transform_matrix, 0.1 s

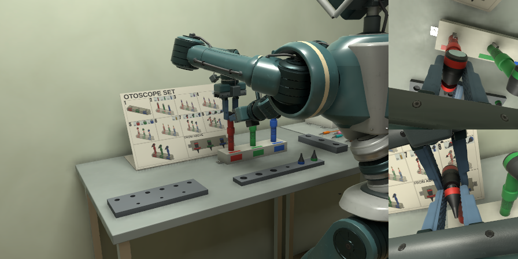R 461 124 973, 95 0 -33, 0 -100 0, 21. L 496 125 973, 1 0 -100, 1 -100 0, 27. Base. Camera -587 796 1248, 87 -42 -24, -44 -89 -5
right matrix: 0.327 0.002 0.945 0.461 0.005 -1.000 0.001 0.124 0.945 0.004 -0.327 0.973; gripper: 0.021
left matrix: 1.000 0.007 0.013 0.496 0.007 -1.000 -0.002 0.125 0.013 0.002 -1.000 0.973; gripper: 0.027
base: 0.000 0.000 0.000

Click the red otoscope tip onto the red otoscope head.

right matrix: 0.317 0.002 0.948 0.460 0.012 -1.000 -0.001 0.124 0.948 0.011 -0.317 0.975; gripper: 0.040
left matrix: 1.000 0.005 0.006 0.496 0.005 -1.000 -0.003 0.125 0.006 0.003 -1.000 0.971; gripper: 0.046
